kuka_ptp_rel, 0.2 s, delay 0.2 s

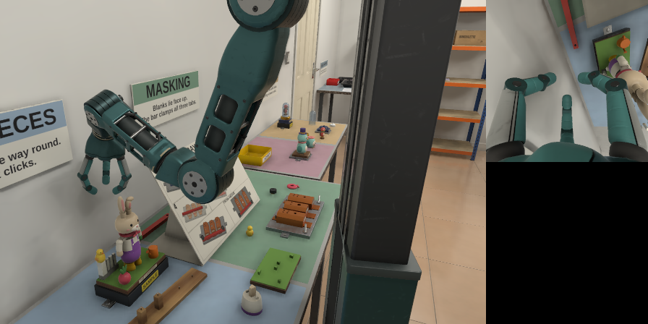R joints 15 15 108 -30 -84 -135, 500 -168 218, 18 -6 -98, -42 90 -13, 42, tips 0 -29 152, 25 15 152, -26 15 152. Torso joints 811. Base. Camera 28 595 601, 14 -92 -36, -99 -15 0

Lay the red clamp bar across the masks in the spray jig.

PTP_REL {A1 2.26, A2 1.27, A3 -10.90, A4 -3.36, A5 5.65, A6 6.09}
GRIP(37.8)
SET_thumb({thumb_x 0.0, thumb_y -3.2, thumb_z 1.1})
SET_index({index_x 3.9, index_y 2.1, index_z 1.6})
SET_middle({middle_x -3.6, middle_y 1.9, middle_z 1.6})
